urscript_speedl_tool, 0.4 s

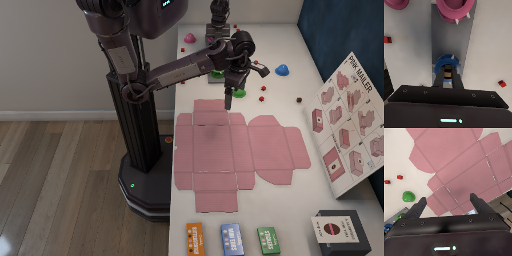R 148 714 774, 0 100 0, -49 0 -87, 110. L 117 842 1264, 0 100 0, 100 0 0, 17. Base. Camera 1698, 0 75 66, 100 1 0

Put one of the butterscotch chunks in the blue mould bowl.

speedl(in_tool([0.000, 0.000, 0.000, 0.00, 0.00, 0.00]), a=5) # right
rq_move(0) # right
speedl(in_tool([-0.001, 0.001, 0.012, 0.00, 0.00, 0.00]), a=5) # left
rq_move(219) # left
set_base([0.000, 0.000, 0.000])
